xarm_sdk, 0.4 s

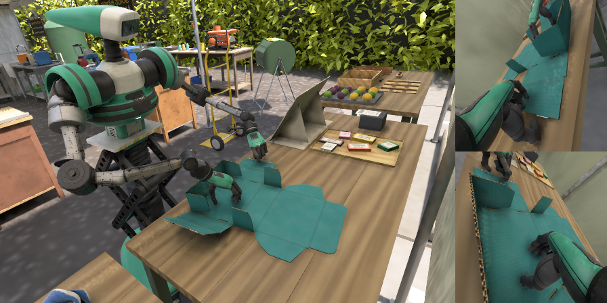R 492 -43 17, 1 -1 -100, 72 69 0, 53, tips 12 11 124, 21 79 125, 4 80 125, -13 84 122, -27 86 109. L 477 275 2, 24 -9 -97, -59 78 -21, 28, tips 15 -17 106, 16 -78 108, 6 -44 74, -10 -40 66, -22 -39 60. Base. Camera 944 -680 618, -49 74 -46, 86 51 -9
right.set_servo_cartesian([491.8, -42.9, 16.9, 179.8, 0.7, 133.9])
right.set_gripper_position(470)
right.move_thumb(12.4, 11.2, 123.9)
right.move_index(20.6, 78.6, 124.7)
right.move_middle(4.0, 80.1, 124.8)
right.move_ring(-12.5, 83.9, 121.7)
right.move_little(-27.5, 85.7, 108.9)
left.set_servo_cartesian([476.8, 274.7, 2.1, -167.5, 7.6, -141.1])
left.set_gripper_position(252)
left.move_thumb(14.8, -17.2, 106.4)
left.move_index(16.2, -77.7, 108.0)
left.move_middle(6.1, -43.6, 74.3)
left.move_ring(-9.8, -40.2, 66.0)
left.move_little(-21.6, -39.2, 59.7)
base.move(0.0, 0.0, 0.0)

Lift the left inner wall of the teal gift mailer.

right.set_servo_cartesian([490.5, -43.3, 4.8, 180.3, 0.5, 133.8])
right.set_gripper_position(493)
right.move_thumb(15.5, 11.9, 124.8)
right.move_index(20.8, 82.0, 125.0)
right.move_middle(4.0, 82.3, 125.7)
right.move_ring(-12.6, 84.3, 121.7)
right.move_little(-27.5, 86.2, 108.8)
left.set_servo_cartesian([478.3, 262.6, 1.2, -166.5, 6.8, -141.0])
left.set_gripper_position(256)
left.move_thumb(15.7, -16.7, 106.7)
left.move_index(16.1, -77.7, 108.6)
left.move_middle(6.1, -43.6, 74.7)
left.move_ring(-9.8, -40.0, 66.2)
left.move_little(-20.9, -39.1, 59.5)
base.move(0.1, -0.1, 0.0)
